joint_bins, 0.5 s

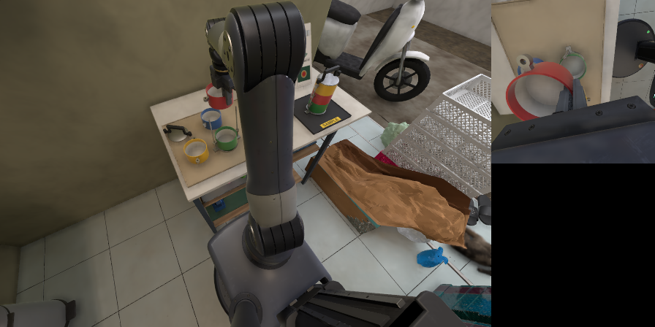R joints 14 31 72 -1 77 67, 531 -118 258, 0 -1 -100, -99 -17 0, 4. Torso joints 512. Base. Camera 1 118 718, 46 -27 -84, -51 -86 0

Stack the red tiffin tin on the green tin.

126 108 159 130 117 143 0 128 128 128 128
